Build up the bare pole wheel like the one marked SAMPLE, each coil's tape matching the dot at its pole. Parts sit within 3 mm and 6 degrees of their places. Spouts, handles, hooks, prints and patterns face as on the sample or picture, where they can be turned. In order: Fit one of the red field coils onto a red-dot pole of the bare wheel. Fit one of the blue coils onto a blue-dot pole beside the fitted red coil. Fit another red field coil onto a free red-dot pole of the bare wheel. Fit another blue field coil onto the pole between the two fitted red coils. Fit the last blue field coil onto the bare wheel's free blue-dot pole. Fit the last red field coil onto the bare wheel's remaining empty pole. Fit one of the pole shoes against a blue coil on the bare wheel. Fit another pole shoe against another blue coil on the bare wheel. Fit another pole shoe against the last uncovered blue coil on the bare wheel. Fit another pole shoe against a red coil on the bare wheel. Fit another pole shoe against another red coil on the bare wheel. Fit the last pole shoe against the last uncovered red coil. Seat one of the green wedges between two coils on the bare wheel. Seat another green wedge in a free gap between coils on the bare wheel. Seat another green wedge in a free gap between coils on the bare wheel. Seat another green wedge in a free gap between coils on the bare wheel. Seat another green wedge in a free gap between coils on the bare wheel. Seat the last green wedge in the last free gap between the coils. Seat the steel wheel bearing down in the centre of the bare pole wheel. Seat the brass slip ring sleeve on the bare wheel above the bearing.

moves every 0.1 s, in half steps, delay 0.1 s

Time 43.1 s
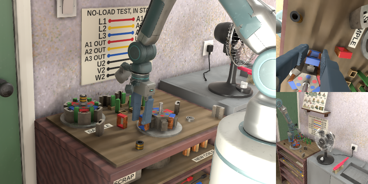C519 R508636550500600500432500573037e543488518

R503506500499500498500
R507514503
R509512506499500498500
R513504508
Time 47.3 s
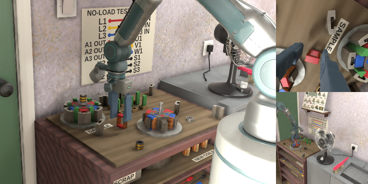C519 R487640559501600498421501562050e533500521

R503498498501500502460
R503496498500500500460
R503498498500500500490
R502498499500500500490
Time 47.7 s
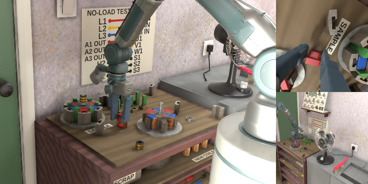C519 R488641559500600499421501562037e533500522

R502496499500500500490
hold
hold
hold
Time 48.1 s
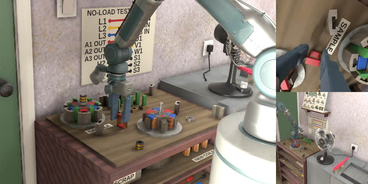C519 R488641559500600499421501562037e533500522

R505480497502498499500
R511464495502496499500
R525444487500486500500
R541436479500478500500
R557438473500468500500
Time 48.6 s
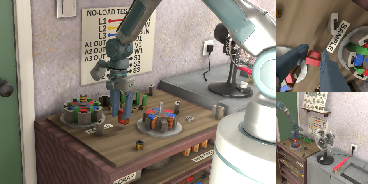C519 R490635558501600499419501558037e535495519

R568450467500462500500
R572464467500460500500
R574470466500460500500
R572478464500460497500
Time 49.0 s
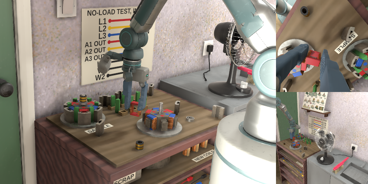C519 R500626553500600500408500540037e545483514

R572486464500460497500
R571490465499460498500
R571494465500460500500
R569500466500460500500
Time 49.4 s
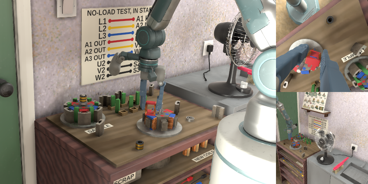C519 R516622545500600500400500509037e553476510

R566514469500462500500
R552540476499472498500
R536562482500480497500
R519564489
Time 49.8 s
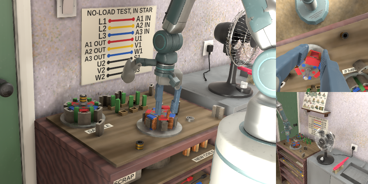C519 R529625539499600500401499483037e557474510

R508548494500494500500
R503524498
hold
hold
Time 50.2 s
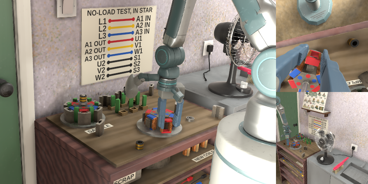C519 R531636538500600499403500478037e552480516

R500496497
R500498497
R500502500
R501512502
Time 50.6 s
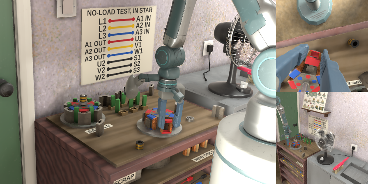C519 R531636538500600499402500478037e552480516

R500514507
R500508510
R497500517
R497498524
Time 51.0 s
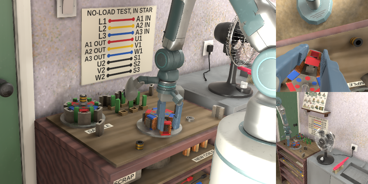C519 R531638540500600499402500478037e551483518

R495498531
R495496531
R496496525
R496496515
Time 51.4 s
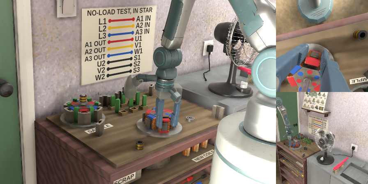C519 R530638546500600499402499478037e551484521

R499498506
hold
R502498499
hold
hold
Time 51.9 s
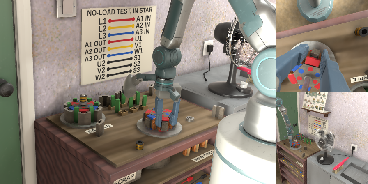C519 R529639547500600499402499478037e551484522

R502498499499500498510
R502498499499500498507
R500498497500500500500
hold
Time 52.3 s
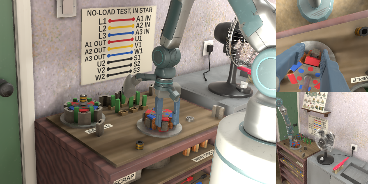C519 R529639547500600499402500478044e551485522

hold
R499496498
R499490498
R499470498
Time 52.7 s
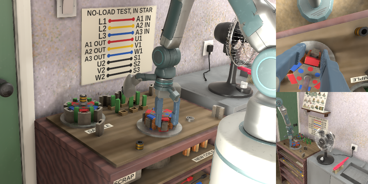C519 R529638547500600499402500478044e551485522

R498448501500498500516
R487430519506492501500
R472426544508486501500
R454440571512478504500
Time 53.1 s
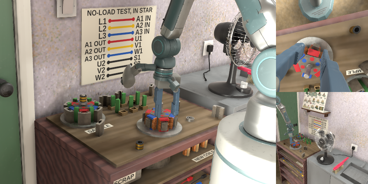C519 R527628550499600501403500475056e555479517

R442462592516472506500
R435484602517468507500
R434498605517466507500
R436506603519466509500
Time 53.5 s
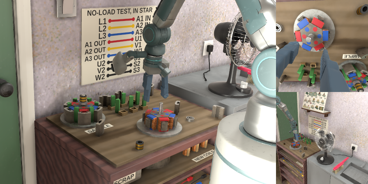C519 R515622568495599510410500456060e555479517

R435510602518466512500
R432512601516466513500
R433514603516466513500
R433514603516466513500
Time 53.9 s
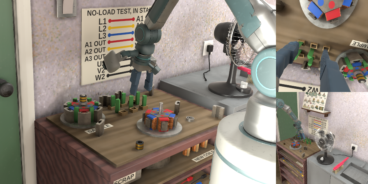C519 R502624590484597518423500436060e551488526

R433514600515466514500
R433514600514466517500
R436516596514468517500
R446518579512474514500
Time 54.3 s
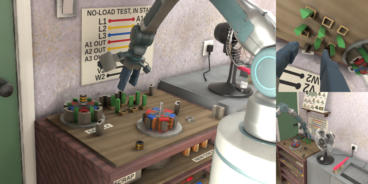C519 R488628610470593521441499420060e548501537

R460516555508482511500
R479510527505490507500
R493502507
hold
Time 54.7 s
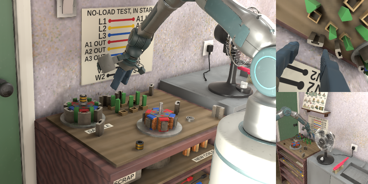C519 R482631621463590521450500413060e547512544

hold
hold
hold
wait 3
R499508496
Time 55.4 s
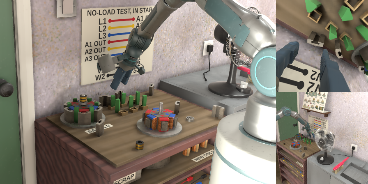C519 R482631621462590522450500413060e547512544

R499522496500498500500
R500538497
R501542502
R503532500500500500500
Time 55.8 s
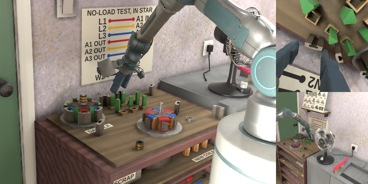C519 R481637621462590521451500413060e546515545

R502518499500500500460
R502504499500500500460
R502500499500500500460
R503498498500500500490
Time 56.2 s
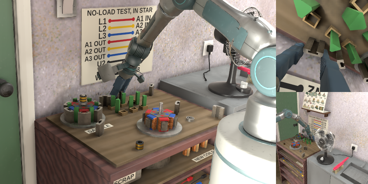C519 R482640621462590521451500413047e546519546

R503498498500500500490
R500498497500500500490
R500498497
hold
